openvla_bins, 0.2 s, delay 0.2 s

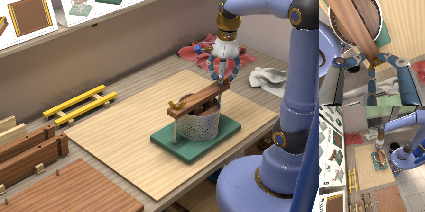R 201 -88 1610, -4 83 56, 23 -54 81, 35, tips 0 -25 146, 22 12 147, -23 13 147. Base. Camera 1020, 3 -83 -56

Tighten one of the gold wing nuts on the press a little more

129 119 121 128 121 123 151 128 119 128 141 134 126 116 135 128 128 128 128
